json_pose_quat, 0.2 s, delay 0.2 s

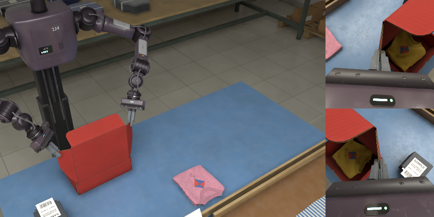R 545 -181 263, 43 45 -79, 73 -69 1, 3. L 546 185 263, 42 -45 -79, -73 -68 -1, 3. Base. Camera 1748 -429 1350, -67 45 -60, 56 83 -1
{"right": {"position": [0.545, -0.181, 0.263], "rotation": [0.127, -0.868, -0.375, -0.301], "gripper": 0.003}, "left": {"position": [0.546, 0.185, 0.263], "rotation": [0.129, 0.866, -0.379, 0.301], "gripper": 0.003}, "base": [0.000, 0.000, 0.000]}

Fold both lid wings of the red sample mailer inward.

{"right": {"position": [0.534, -0.171, 0.261], "rotation": [0.098, -0.896, -0.294, -0.319], "gripper": 0.004}, "left": {"position": [0.535, 0.175, 0.262], "rotation": [0.100, 0.894, -0.297, 0.320], "gripper": 0.004}}
